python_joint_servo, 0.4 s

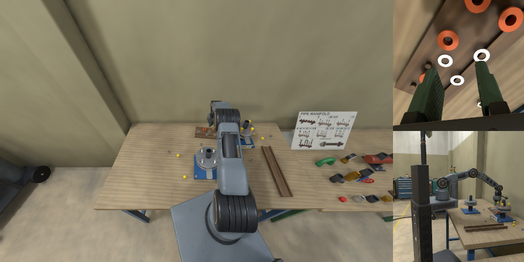R joints 22 66 58 1 57 48, 615 -227 901, 0 1 -100, -94 -33 0, 39. Torso joints 583. Base. Head -21 48. Camera 14 138 1610, 63 -24 -74, -36 -93 0
arm.servo_j([0.392, 1.147, 1.005, 0.012, 0.998, 0.832])
arm.gripper.move(0.039)
torso.move(0.583)
base.move(0.000, 0.000, 0.000)
head.move(-0.365, 0.833)

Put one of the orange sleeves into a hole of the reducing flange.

arm.servo_j([0.393, 1.233, 0.875, 0.002, 1.034, 0.845])
